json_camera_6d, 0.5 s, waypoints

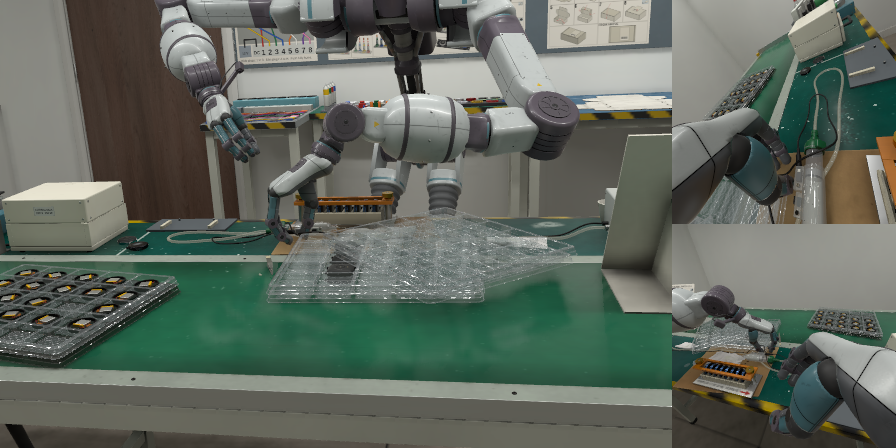R -212 -182 1701, 61 78 11, -18 27 -95, 50, tips 21 23 153, 34 94 155, 9 93 155. L -88 18 1465, 5 96 27, 92 -15 35, 18, tips 21 -39 153, 30 -77 154, 6 -78 154. Base. Camera 441, -6 -96 -27
{"right": {"position": [-0.212, -0.182, 1.701], "rotation": [0.770, -0.559, -0.307, -0.177, 0.274, -0.945], "gripper": 0.050, "thumb": [0.021, 0.023, 0.153], "index": [0.034, 0.094, 0.155], "middle": [0.009, 0.093, 0.155]}, "left": {"position": [-0.088, 0.018, 1.465], "rotation": [-0.378, -0.233, 0.896, 0.924, -0.151, 0.350], "gripper": 0.018, "thumb": [0.021, -0.039, 0.153], "index": [0.030, -0.077, 0.154], "middle": [0.006, -0.078, 0.154]}, "base": [0.000, 0.000, 0.000]}

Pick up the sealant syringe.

{"right": {"position": [-0.212, -0.181, 1.701], "rotation": [0.770, -0.559, -0.307, -0.177, 0.274, -0.945], "gripper": 0.050, "thumb": [0.021, 0.023, 0.153], "index": [0.034, 0.093, 0.155], "middle": [0.009, 0.094, 0.155]}, "left": {"position": [-0.088, 0.022, 1.467], "rotation": [-0.378, -0.233, 0.896, 0.924, -0.151, 0.351], "gripper": 0.011, "thumb": [0.021, -0.043, 0.153], "index": [0.030, -0.073, 0.154], "middle": [0.006, -0.073, 0.154]}, "base": [0.000, 0.000, 0.000]}
